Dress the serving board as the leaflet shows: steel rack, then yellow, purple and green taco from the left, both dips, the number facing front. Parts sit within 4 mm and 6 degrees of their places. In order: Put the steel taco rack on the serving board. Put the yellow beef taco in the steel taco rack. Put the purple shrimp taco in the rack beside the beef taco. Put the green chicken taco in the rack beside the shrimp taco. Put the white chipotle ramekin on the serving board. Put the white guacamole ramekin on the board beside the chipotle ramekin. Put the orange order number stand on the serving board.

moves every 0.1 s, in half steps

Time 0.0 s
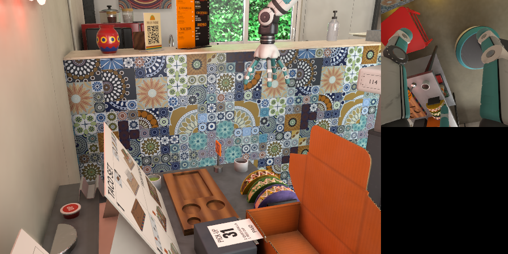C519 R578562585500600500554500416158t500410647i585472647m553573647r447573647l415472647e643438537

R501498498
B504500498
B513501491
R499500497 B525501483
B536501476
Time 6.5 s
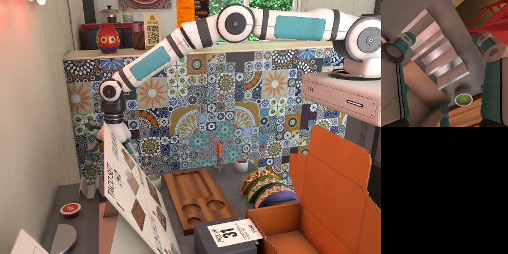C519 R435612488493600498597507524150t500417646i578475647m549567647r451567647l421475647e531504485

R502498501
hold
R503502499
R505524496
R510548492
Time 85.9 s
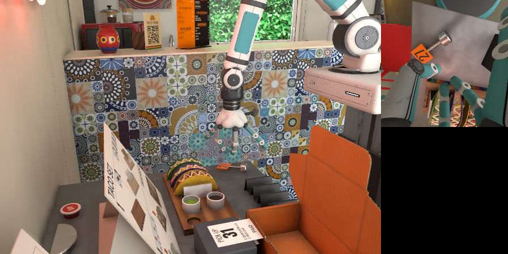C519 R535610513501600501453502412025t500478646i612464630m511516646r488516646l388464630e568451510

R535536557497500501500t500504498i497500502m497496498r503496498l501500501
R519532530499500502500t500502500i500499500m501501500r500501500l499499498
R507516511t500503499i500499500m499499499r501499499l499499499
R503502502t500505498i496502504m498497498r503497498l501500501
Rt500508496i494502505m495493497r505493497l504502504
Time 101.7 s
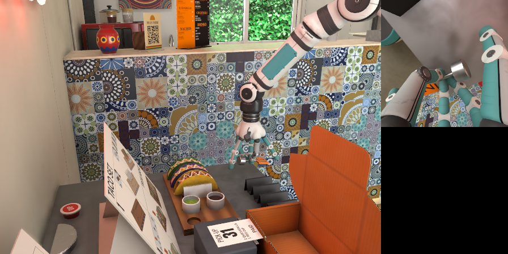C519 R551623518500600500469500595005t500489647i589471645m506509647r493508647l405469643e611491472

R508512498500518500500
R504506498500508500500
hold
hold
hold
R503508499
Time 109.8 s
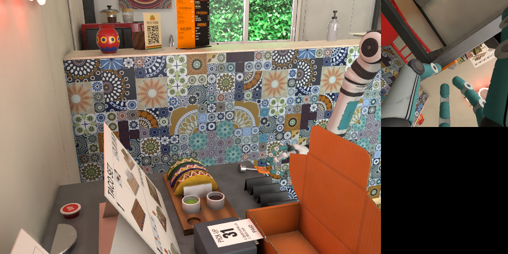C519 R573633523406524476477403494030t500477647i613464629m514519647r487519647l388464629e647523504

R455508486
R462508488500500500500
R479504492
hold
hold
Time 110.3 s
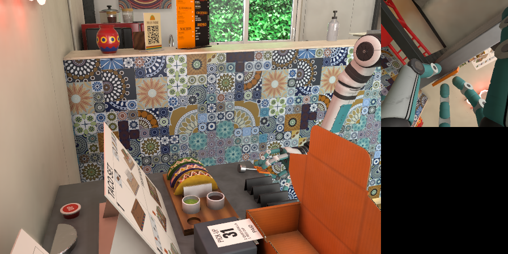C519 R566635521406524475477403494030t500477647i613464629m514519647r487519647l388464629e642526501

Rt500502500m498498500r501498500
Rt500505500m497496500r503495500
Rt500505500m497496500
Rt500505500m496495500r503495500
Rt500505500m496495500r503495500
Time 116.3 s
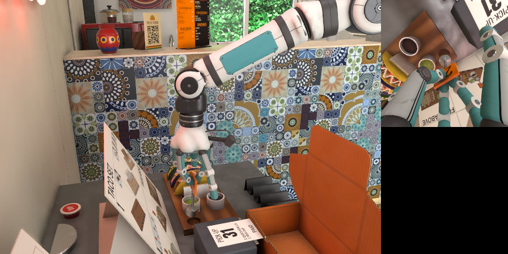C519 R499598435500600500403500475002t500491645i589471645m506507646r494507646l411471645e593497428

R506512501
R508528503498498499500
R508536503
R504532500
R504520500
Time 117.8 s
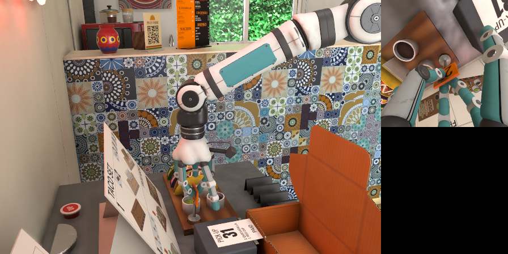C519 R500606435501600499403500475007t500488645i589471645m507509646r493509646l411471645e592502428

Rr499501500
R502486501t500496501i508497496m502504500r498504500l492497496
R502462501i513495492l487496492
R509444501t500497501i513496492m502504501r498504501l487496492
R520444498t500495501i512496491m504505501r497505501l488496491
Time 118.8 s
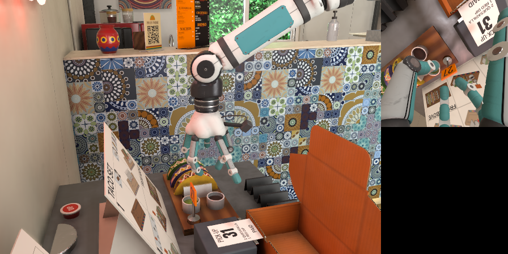C519 R509588435500600499403500475044t500469647i611464631m518524646r482524646l388464630e600478428

R546464498
R543466499
R539470498
R533476500
R529478499
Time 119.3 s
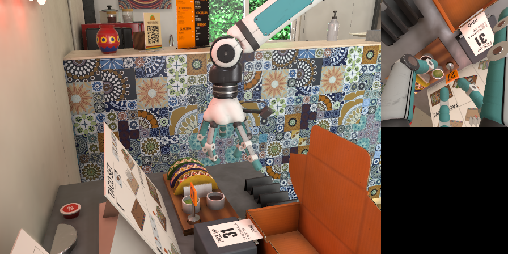C519 R520581434500600499403500475050t500467646i611464631m520526646r481526646l388463629e607465428

R522484499
hold
hold
hold
hold
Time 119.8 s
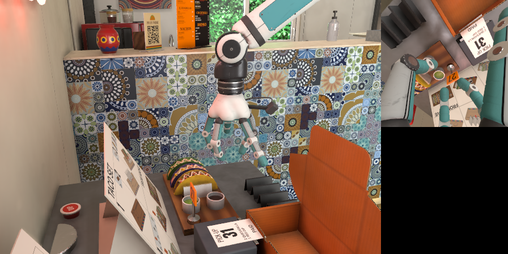C519 R522579434500600499403500475050t500467646i611464631m520526646r481526646l388463629e609463427

hold
hold
hold
hold
hold
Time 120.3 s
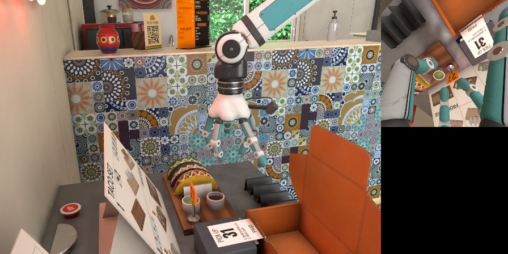C519 R522579434501600499403500475050t500467646i611464631m520526646r481526646l388463629e609463427

hold
hold
hold
hold
hold
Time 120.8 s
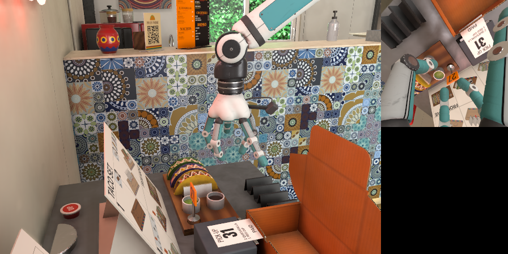C519 R522579434501600499403500475050t500467646i611464631m520526646r481526646l388463629e609463427

done
